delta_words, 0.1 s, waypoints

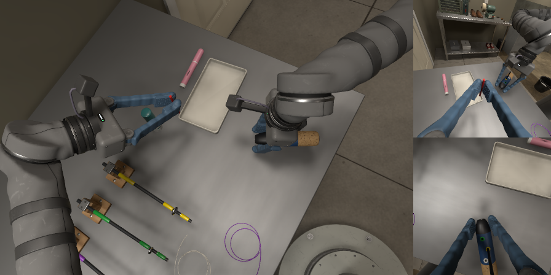R 20 685 242, -25 97 6, 4 -5 100, 30. L -148 532 268, 74 47 49, 56 -2 -83, 3. Camera 1579, -14 93 34, 99 15 0

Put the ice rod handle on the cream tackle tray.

R left 10 up 40 away 20 tipnear 1 cw 7 tipright 1 close 30 L up 1 close 3
